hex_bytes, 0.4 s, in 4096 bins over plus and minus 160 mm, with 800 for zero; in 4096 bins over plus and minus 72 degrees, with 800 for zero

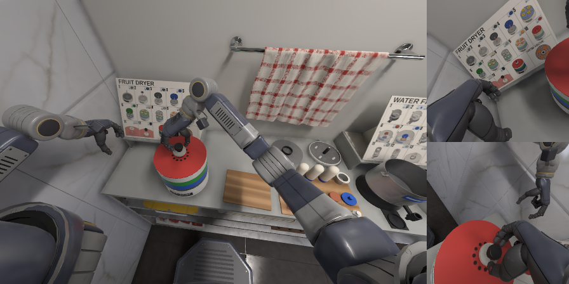R -132 438 349, 0 100 0, -97 0 -26, 39, tips 15 20 124, 24 74 125, 6 74 125, -10 40 66, -21 39 60. L -375 428 353, 0 100 0, -2 0 -100, 69, tips 15 -5 124, 24 -88 125, 6 -89 125, -10 -40 66, -21 -39 59. Base. Head 5 50. Camera 1501, 0 77 64, 100 0 0

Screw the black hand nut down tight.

8018027F97FD80250B9878008008008008008008008008008008008008008008007FB7FF80280080080048E800800800800800800800800800800800800800800800800800800800800
